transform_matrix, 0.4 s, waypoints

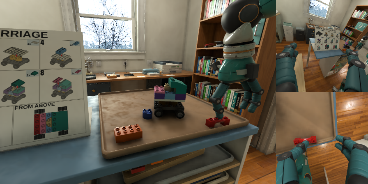R 208 -486 931, -10 -16 -98, -57 -80 19, 71, tips 0 -44 146, 12 44 147, -12 44 147. L 421 456 1198, 58 -79 -19, -76 -61 22, 126, tips 0 75 145, 12 -74 147, -12 -74 147. Base. Head -45 17. Camera 173 -66 1082, 67 -68 -29, -71 -70 0
right matrix: 0.819 -0.566 -0.101 0.208 -0.574 -0.802 -0.162 -0.486 0.011 0.191 -0.982 0.931; gripper: 0.071; thumb: 0.000 -0.044 0.146; index: 0.012 0.044 0.147; middle: -0.012 0.044 0.147
left matrix: 0.292 -0.760 0.581 0.421 -0.018 -0.611 -0.791 0.456 0.956 0.220 -0.192 1.198; gripper: 0.126; thumb: 0.000 0.075 0.145; index: 0.012 -0.074 0.147; middle: -0.012 -0.074 0.147
base: 0.000 0.000 0.000
head: -0.791 0.297

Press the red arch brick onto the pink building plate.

right matrix: 0.818 -0.566 -0.105 0.227 -0.576 -0.801 -0.164 -0.477 0.009 0.195 -0.981 0.930; gripper: 0.073; thumb: 0.000 -0.047 0.145; index: 0.012 0.045 0.147; middle: -0.012 0.045 0.147
left matrix: 0.293 -0.763 0.576 0.422 -0.025 -0.609 -0.793 0.455 0.956 0.218 -0.198 1.199
